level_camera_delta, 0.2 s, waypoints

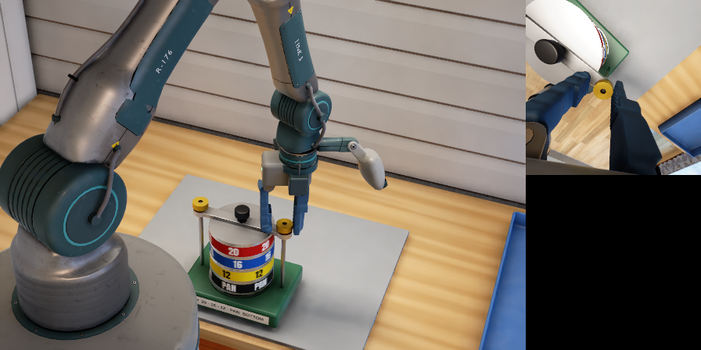R 75 1001 1200, -1 100 -1, 100 1 5, 37. Base. Camera 1203, 1 60 80, 100 -2 0

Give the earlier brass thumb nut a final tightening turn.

R500498500500500500506 B500500500
